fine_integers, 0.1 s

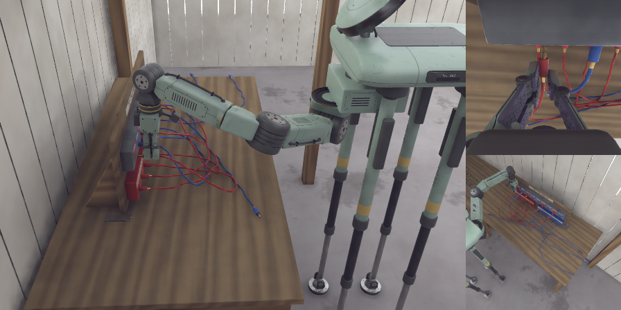R 796 127 180, 5 0 -100, 1 -100 0, 12. Base. Camera 616 1280 938, -5 -83 -56, -100 5 1
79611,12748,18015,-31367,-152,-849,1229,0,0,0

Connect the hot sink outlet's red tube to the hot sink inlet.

80528,12740,18027,-31369,-313,-850,35,1,1,1
